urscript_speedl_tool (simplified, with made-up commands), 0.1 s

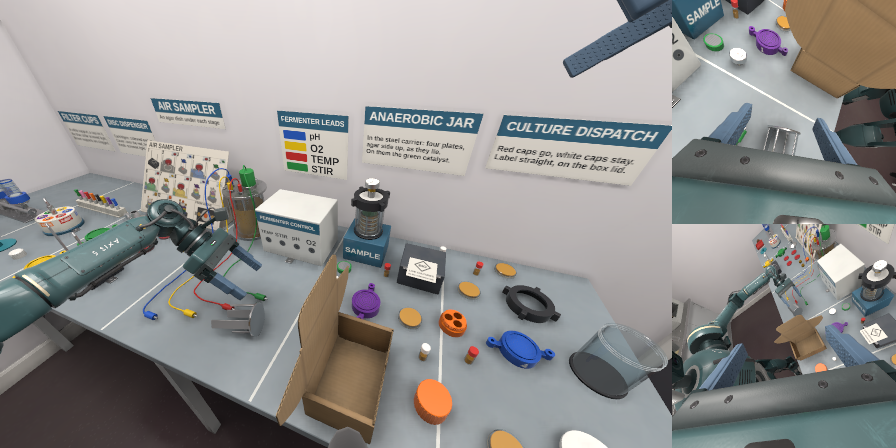R 219 -12 253, -76 62 21, 48 32 82, 110. L -198 420 397, 71 69 -13, -7 -10 -99, 86. Base. Head 2 34. Camera 567, 0 56 83, 100 0 0

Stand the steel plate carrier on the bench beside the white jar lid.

right: speedl(in_tool([0.000, 0.000, 0.000, 0.00, 0.00, 0.00]), a=5)
right: rq_move(0)
left: speedl(in_tool([-0.162, 0.025, -0.022, -0.06, 0.10, -0.02]), a=5)
left: rq_move(56)
set_base([0.000, 0.000, 0.00])
set_head([0.00, 0.00])
